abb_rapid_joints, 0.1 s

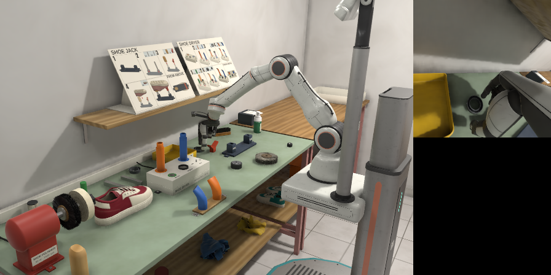R joints -1 35 93 -59 30 80, 783 -41 42, 11 8 -99, 74 -67 2, 44, tips 21 22 176, 22 111 178, 9 62 106, -14 57 94, -31 55 85. Torso joints 465. Base. Camera -458 1506 762, 58 -75 -32, -79 -62 0
MoveAbsJ [-1.0,35.3,93.3,-58.8,30.3,79.6], vmax, fine, tool0;
g_MoveTo 43.5;
Set_thumb [21.5,21.8,176.3];
Set_index [21.5,111.3,177.9];
Set_middle [8.9,62.1,105.6];
Set_ring [-14.0,56.8,94.2];
Set_little [-30.7,55.5,85.0];
Set_torso [465.0];
Set_base [0.0,0.0,0.0];

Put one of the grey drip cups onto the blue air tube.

MoveAbsJ [-1.6,39.2,88.5,-59.2,33.8,76.7], vmax, fine, tool0;
g_MoveTo 43.3;
Set_thumb [21.5,21.9,176.1];
Set_index [21.8,111.2,177.6];
Set_middle [9.0,62.1,105.7];
Set_ring [-14.0,56.8,94.3];
Set_little [-30.4,55.5,85.1];
